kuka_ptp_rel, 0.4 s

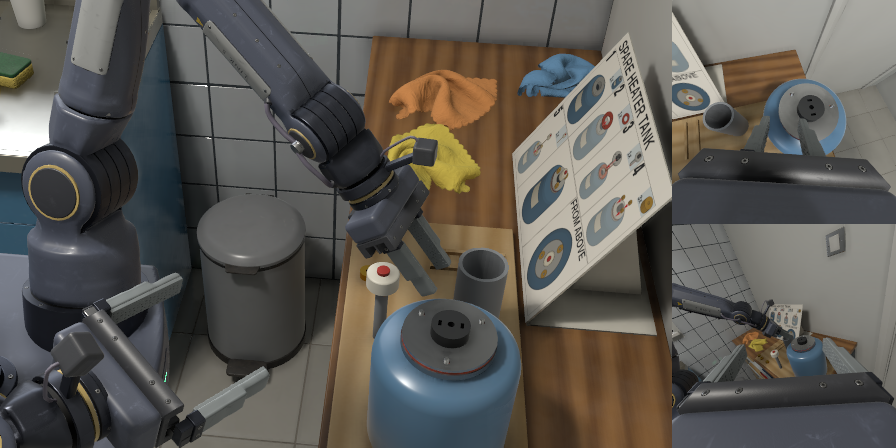R joints 5 -34 -12 143 67 56 81, 299 -138 1174, 63 77 -14, 74 -64 -21, 110. L joints -13 15 -2 119 134 -14 28, 501 137 1005, 60 -20 -77, -33 -95 0, 40. Torso joints 503. Base. Camera 448 -663 1773, -6 75 -66, 100 10 2

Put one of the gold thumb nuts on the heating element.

L: PTP_REL {A1 30.70, A2 1.17, A3 25.29, A4 -4.09, A5 25.76, A6 -9.96, A7 -46.85}
